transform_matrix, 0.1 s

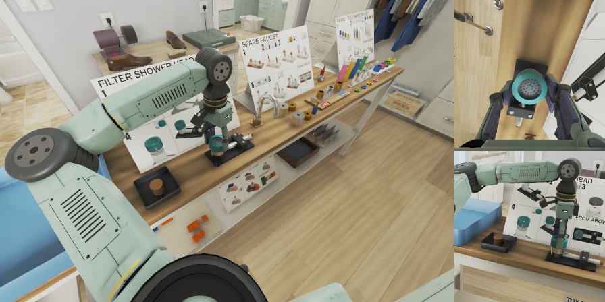R 656 -149 914, 0 0 -100, 88 48 0, 56. Camera 231 -27 1338, 64 -23 -73, -34 -94 0
matrix: -0.484 0.875 -0.001 0.656 0.875 0.484 -0.001 -0.149 0.000 -0.001 -1.000 0.914; gripper: 0.056

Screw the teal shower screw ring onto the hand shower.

matrix: -0.492 0.871 -0.001 0.657 0.871 0.492 -0.001 -0.148 0.000 -0.001 -1.000 0.913; gripper: 0.067
